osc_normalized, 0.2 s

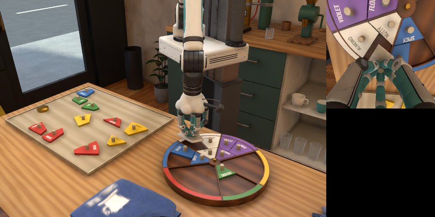R 323 441 76, 0 -1 -100, 90 -43 1, 7, tips 0 -12 146, 12 -4 147, 7 9 147, -7 9 146, -10 -4 147. Base. Camera 803 1179 637, -40 -79 -47, -88 47 -3

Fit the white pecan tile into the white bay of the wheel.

[-0.042, 0.059, -0.060, 0.002, -0.003, -0.064, 1.00, 0.000, 0.000, 0.000, 0.000, 0.000, 0.000, 0.000, 0.000, 0.000, 0.000, 0.000, 0.000, 0.000, 0.000, 0.000, 0.000, 0.000, 0.000]
